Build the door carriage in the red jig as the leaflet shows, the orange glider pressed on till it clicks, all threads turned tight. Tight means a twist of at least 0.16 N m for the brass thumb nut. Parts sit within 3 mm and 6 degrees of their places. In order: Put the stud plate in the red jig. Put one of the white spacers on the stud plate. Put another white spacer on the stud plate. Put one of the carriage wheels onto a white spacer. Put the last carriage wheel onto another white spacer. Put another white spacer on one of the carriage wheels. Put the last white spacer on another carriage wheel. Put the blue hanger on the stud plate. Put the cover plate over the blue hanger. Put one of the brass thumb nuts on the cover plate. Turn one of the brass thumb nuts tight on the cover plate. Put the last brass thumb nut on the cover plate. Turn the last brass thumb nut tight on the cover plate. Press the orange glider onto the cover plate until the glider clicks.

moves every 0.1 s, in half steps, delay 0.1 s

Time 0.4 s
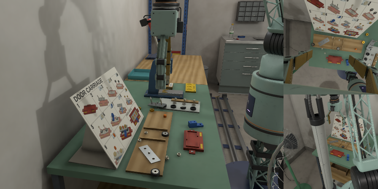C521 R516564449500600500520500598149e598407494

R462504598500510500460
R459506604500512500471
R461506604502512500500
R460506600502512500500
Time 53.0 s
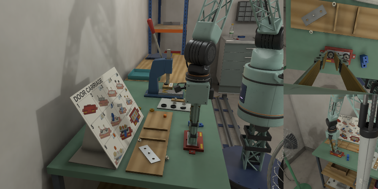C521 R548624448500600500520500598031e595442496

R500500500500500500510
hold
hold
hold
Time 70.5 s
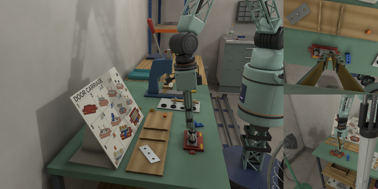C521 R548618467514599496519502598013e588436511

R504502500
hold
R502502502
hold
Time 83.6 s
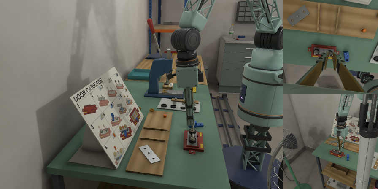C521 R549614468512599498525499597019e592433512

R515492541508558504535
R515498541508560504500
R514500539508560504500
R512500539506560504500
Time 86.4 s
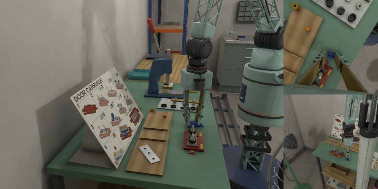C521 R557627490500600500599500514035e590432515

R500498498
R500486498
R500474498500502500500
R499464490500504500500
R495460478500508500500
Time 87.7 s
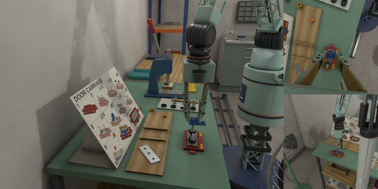C521 R552611466500600501599500487035e600428509

R492518465496506502500
R497536486
R500536498
R502522502
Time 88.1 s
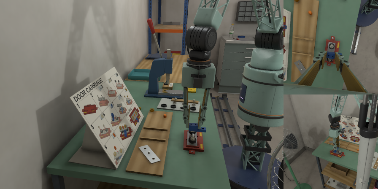C521 R550614457500600501598500481035e599433504

R500508502
hold
R500500500
R500500500500502500500
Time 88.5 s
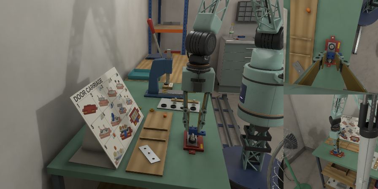C521 R550617457500600500598500481035e598434503

hold
R500500500500500500500
hold
R500504500
R500506500
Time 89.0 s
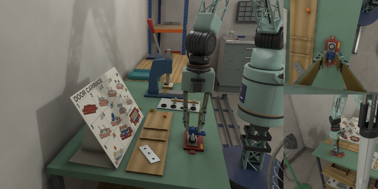C521 R550617457500600500598500481035e598434503

R500508500
R500510500
R500510500
R500510500
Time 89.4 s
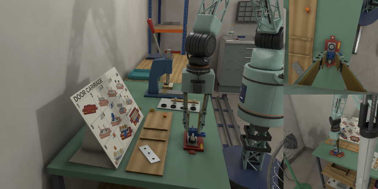C521 R550619457500600500598500481035e597435502

R500508500
R500510500
R500512500
R500510500
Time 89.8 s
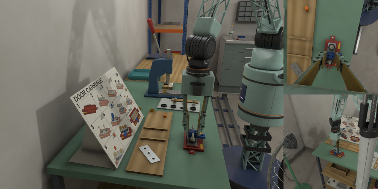C521 R550621457500600500598500481035e596437502

R500510500
R500510500
hold
R500500500
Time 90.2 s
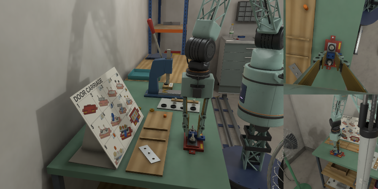C521 R550623457500600500598500481035e595438501

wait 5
R500500500500500500513
hold
hold
hold
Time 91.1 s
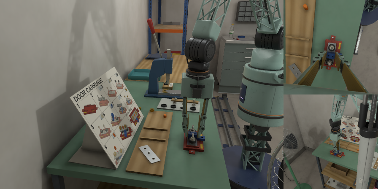C521 R550623457500600500598500481044e595438501

hold
R500490500
R498476500500498500500
R494460498500496500500
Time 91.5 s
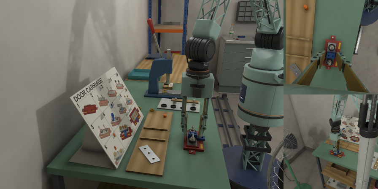C521 R550622457500600500598500481048e596438501

R488450493500492500510
R477452487500488500500
R463464482500484500500
R446484473502480500500
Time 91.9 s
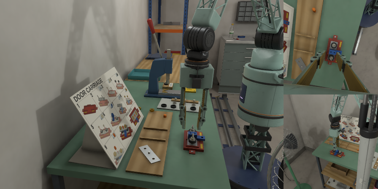C521 R546612455499600499599500488055e598433504

R434496464502476500500
R425510457500472500500
R415516453498466500500
R409520450498462502500
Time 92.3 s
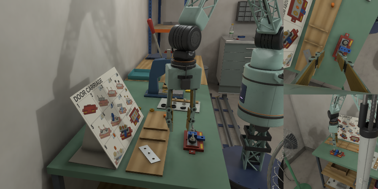C521 R532611448501600500600499507058e593439502

R407522448498462504500
R409520452498466504500
R413520454498472504500
R426524459498478504500
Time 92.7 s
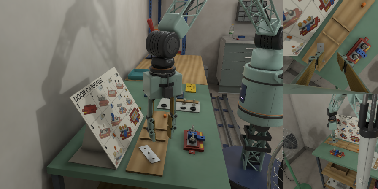C521 R513615437502600501594498533058e582454497

R448530469498484504500
R469530482
R488526493496498506500
R498516498
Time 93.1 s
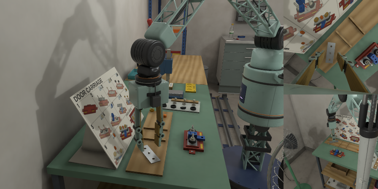C521 R503621432502600501591498542058e575468493

R502508500498500504500
R500502500
hold
R500500500500500500500
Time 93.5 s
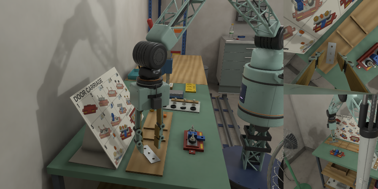C521 R503622432500600500591500542058e575467493

R500508500
R500520500
R500528500
R500524500
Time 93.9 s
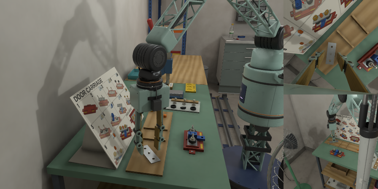C521 R503625432500600500591500542058e575468493

R500514500
R500506500
R500504500
R500502500500500500471
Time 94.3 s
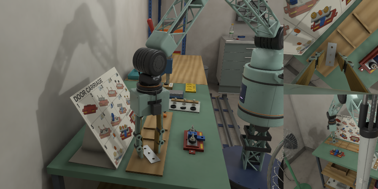C521 R503628432500600500591500542058e574471492

hold
hold
hold
hold
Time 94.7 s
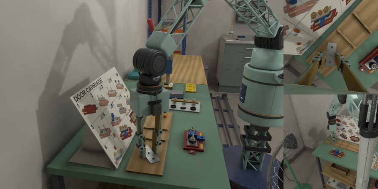C521 R503628432500600500591500542040e574471492

hold
hold
R502490500
R504478502500502500500
R517466509500506500500
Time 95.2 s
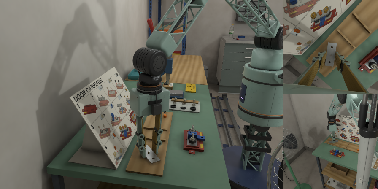C521 R503627432500600500591500542039e574470492

R539464520500512500500
R564464534500520500500
R581464543500530498500
R591466550502536496500
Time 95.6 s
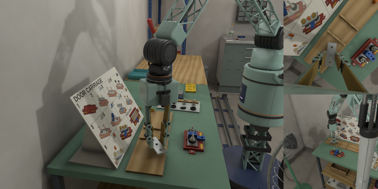C521 R513620437498600499595502531039e580459495

R593468550504540496500
R591468550504542494500
R591468550502540494500
R587470548502536494500
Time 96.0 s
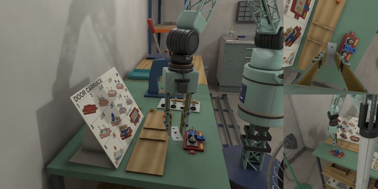C521 R532613448498600499600502502039e591442501

R581472543502530496500
R562488534504520496500
R545508525504512494500
R523522513502508494500
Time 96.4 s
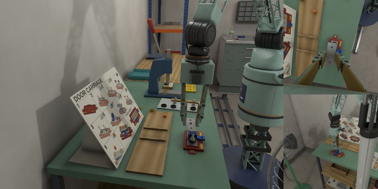C521 R548609456498600499599502483039e600430506

R508524504
R500514500
hold
R500500500
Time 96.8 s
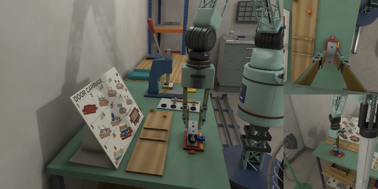C521 R550613457501600500598499480039e599432504

hold
hold
R500500500
R500502500
R500506500
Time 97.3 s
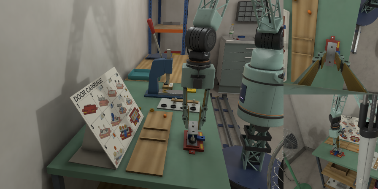C521 R550613457500600500598500481039e599432504

R500506500
R500508500
R500508500
R500508500502500504500
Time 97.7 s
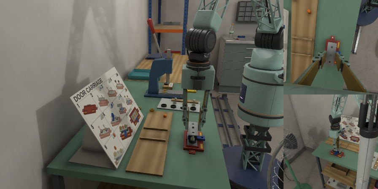C521 R550615457500600500598500481039e598433504

R500508500502500506500
R502508498501500510500
R504510498501500510500
R506508498501500508500
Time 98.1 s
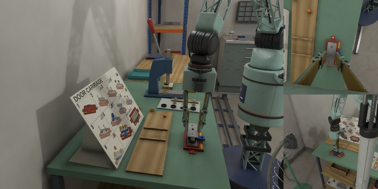C521 R550617457496600500598504481039e599434502

R502508500
R498506502500500496500
R494506502499500488500
R494506500499500488500
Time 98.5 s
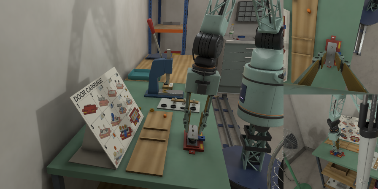C521 R550619457493600501598507481039e600434501

R498506500497500492500
R500504498
R500504500
hold
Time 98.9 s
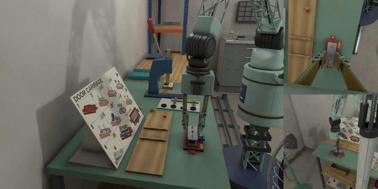C521 R550619457500600500598500481039e597436502

hold
R500502500500500500500
R500500500500500500513
hold
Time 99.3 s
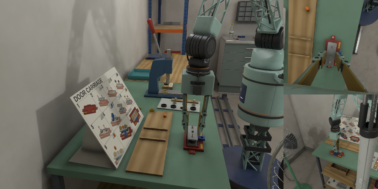C521 R550619457500600500598500481039e597436502

hold
hold
R500496500
R500484500
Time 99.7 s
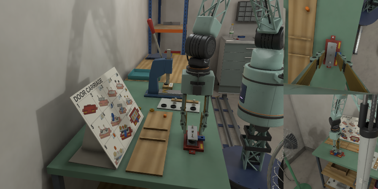C521 R550620457500600500598500481052e597436502

R500470502500498500500
R493460512500490500500
R486460525500480500500
R473472548500466498500
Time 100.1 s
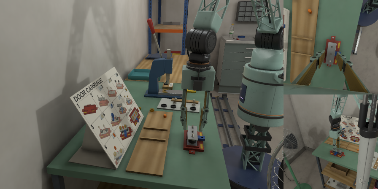C521 R549614458499600500599501484052e599433504

R462484568500454498490
R453500579500446500500
R455506579502440500500
R457510575502438500500
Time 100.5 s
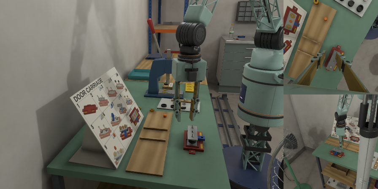C521 R542610471500600499599500515042e595429514

R457510571502438500500
R459508572502436502500
R460508570502436502500
R462508568502436502500
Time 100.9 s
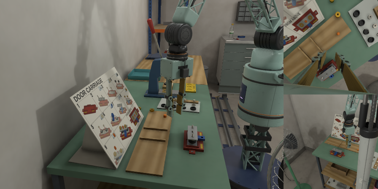C521 R533612486500600499582500558042e588429523

R462508568502436502500
R462508570502438502500
R459510572502438502500
R457510575504438502500
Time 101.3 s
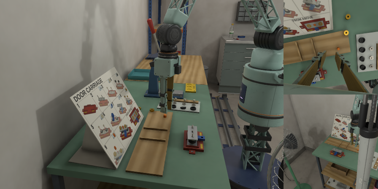C521 R525614501500600499547501588042e582430532

R455510577504438502500
R453510581502440500500
R453512579502446500500
R462518566502460502500
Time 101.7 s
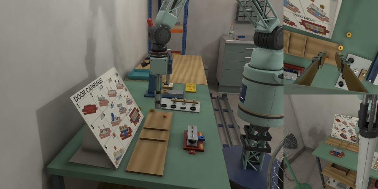C521 R516616517501600499503501600042e575432542

R475524545502474502500
R487528523502486502500
R496524508
hold
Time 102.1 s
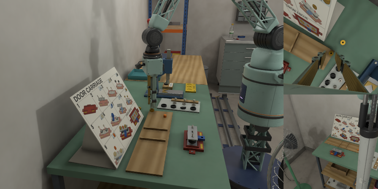C521 R509621528501600499481501598042e569436548

hold
R500500500
hold
R500502500
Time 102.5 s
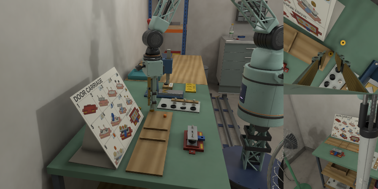C521 R509622528500600500480501598042e568437548

R500508500
R500518500
R500522500
R500516500
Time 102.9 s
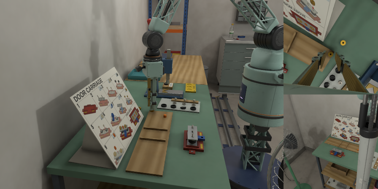C521 R509624528500600500481500598042e567438547

R500508500
R500504500500500500473
hold
hold
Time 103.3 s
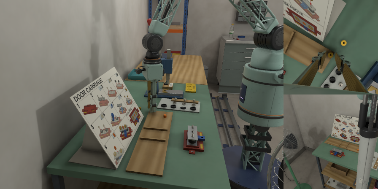C521 R509626528500600500481500598042e566440547

hold
hold
hold
R500498500
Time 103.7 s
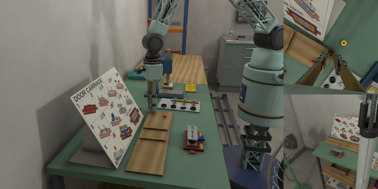C521 R509626528500600500481500598025e566440547

R500486498500498500500
R504474494500494500500
R517468477500484500500
R531472456502474500500
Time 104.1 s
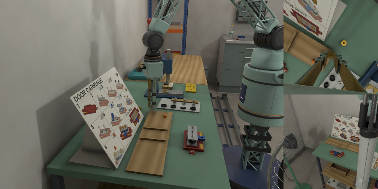C521 R510623527500600499477500597024e568438547

R544474435502460500500
R551476423502448500500
R553480421500440498500
R551482425498438498500
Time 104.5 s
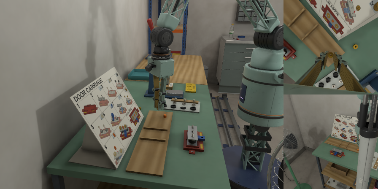C521 R520618513499600501448498585024e576433539

R546482431498438498500
R546484433498438498500
R546484435498438496500
R544484435498438496500
